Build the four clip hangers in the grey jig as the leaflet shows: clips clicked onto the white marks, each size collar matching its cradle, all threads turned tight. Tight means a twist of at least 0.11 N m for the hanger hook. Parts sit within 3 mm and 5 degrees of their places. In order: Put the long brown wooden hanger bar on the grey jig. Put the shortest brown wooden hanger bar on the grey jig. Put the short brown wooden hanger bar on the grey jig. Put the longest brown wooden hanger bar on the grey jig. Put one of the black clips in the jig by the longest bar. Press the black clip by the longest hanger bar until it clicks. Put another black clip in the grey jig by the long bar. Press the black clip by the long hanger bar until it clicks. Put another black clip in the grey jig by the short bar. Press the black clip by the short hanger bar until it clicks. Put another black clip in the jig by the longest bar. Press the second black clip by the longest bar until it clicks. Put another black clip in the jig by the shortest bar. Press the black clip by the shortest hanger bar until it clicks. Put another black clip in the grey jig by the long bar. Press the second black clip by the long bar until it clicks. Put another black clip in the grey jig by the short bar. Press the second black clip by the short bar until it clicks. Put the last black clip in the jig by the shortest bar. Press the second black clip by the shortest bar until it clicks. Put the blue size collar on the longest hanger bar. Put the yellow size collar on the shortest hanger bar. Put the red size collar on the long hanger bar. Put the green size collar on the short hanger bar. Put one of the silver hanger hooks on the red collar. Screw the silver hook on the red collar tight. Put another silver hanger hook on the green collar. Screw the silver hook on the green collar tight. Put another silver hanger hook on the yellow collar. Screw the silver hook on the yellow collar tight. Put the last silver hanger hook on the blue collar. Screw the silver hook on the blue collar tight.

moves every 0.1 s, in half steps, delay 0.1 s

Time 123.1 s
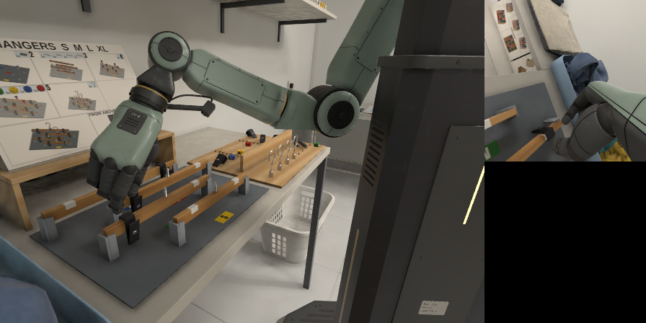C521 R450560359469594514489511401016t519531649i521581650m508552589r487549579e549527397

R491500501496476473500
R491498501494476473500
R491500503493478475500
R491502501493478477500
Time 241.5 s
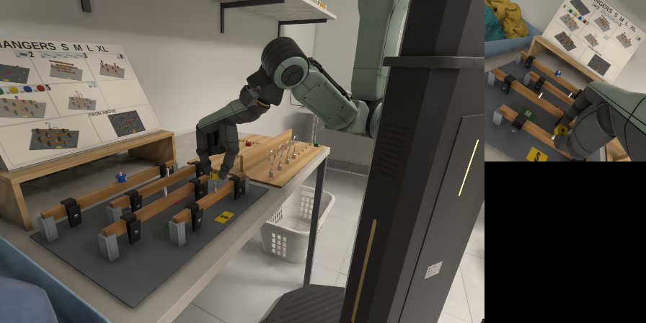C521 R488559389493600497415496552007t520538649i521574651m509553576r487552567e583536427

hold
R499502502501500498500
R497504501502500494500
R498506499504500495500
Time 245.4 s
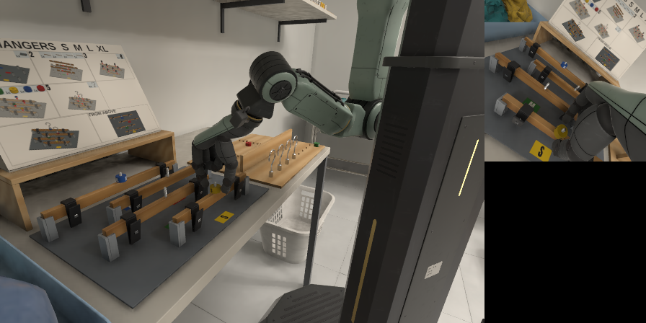C521 R488567388502600501414501552021t520529649i520584650m508552588r487548579e580536425

R499452516501498496500m500500501
R497456543499494491500
R494480572499490485500
R493496588498490480500
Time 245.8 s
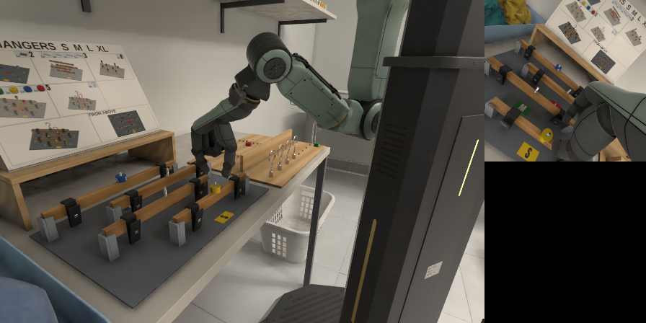C521 R487559395506600500413505549021t520529649i520584650m508552590r487548579e579536424

R493502588498490480500
R494504586499488483500
R497504587499488485500
R501504590497490489500
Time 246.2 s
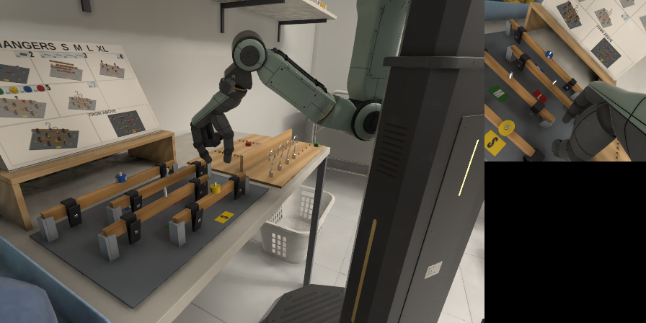C521 R487560415521598499411519540021t520529649i520584650m508552590r487548579e579536424

R502504591497490491500
R505504590496488492500
R505502590495488496500
R507502590494488498500
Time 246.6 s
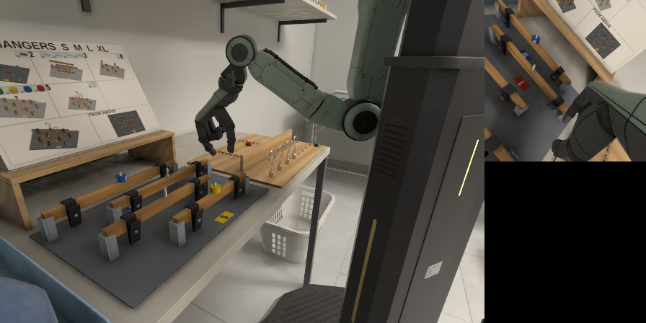C521 R488560435528596497409527531021t520529649i520584650m508552590r487548579e577536424

R511504590494488500500
R511504590496488501500
R513504592495488503500
R514502595495488503500
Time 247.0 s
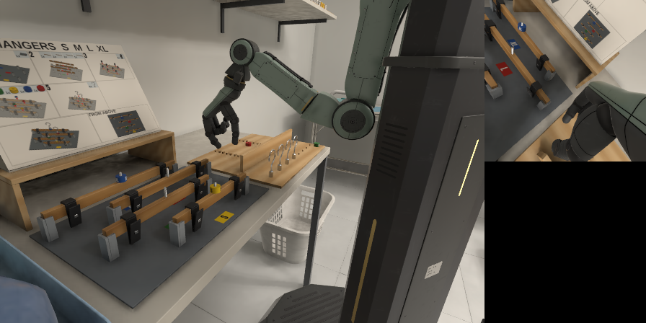C521 R490561455528596494407529521021t520529649i520584650m508552590r487548579e575536425

R517502598496490505500
R522504603498488508500
R527504607498488508500
R531504608501488511500
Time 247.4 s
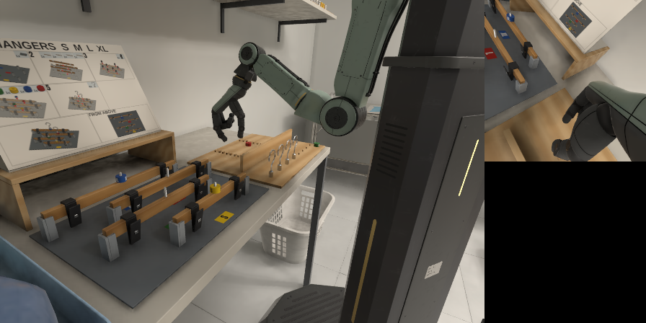C521 R495562477524597492404525511021t520529649i520584650m508552590r487548579e570535431

R534504610503490516500
R540504611505490518500
R543502608507490519500
R544502606508492519500
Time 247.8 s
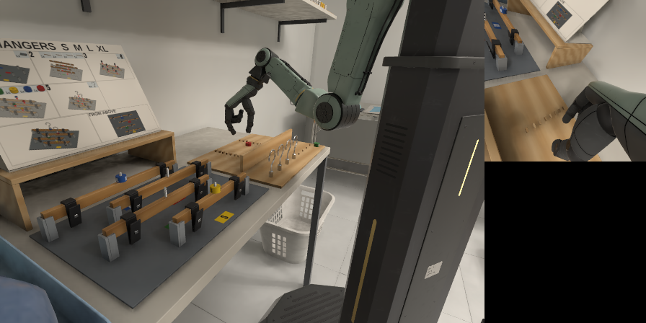C521 R502563502512599495401512503021t520529649i520584650m508552590r487548579e568534440

R540506599507494517500
R530520570506494513500
R516528541
R505518516503500503500
